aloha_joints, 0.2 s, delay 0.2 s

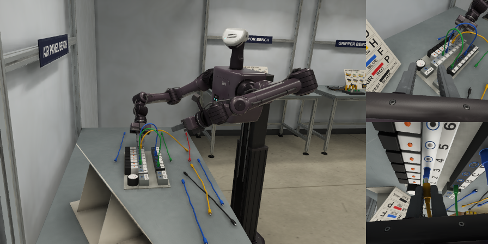R joints 46 43 -47 89 -67 0 28, 546 -99 116, 17 65 -74, -99 7 -16, 11. L joints 13 113 -27 111 -3 47 -95, 498 311 346, 44 -76 -47, -87 -50 0, 33. Torso joints 769. Base. Camera 947 1416 742, -37 -88 -30, -93 38 5
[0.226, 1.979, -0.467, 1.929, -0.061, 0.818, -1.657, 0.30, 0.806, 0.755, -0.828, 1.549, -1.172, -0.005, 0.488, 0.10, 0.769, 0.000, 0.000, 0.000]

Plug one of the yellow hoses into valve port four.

[0.228, 1.980, -0.466, 1.929, -0.061, 0.820, -1.655, 0.30, 0.722, 0.715, -0.782, 1.522, -1.135, -0.079, 0.662, 0.00, 0.768, 0.000, 0.000, 0.000]
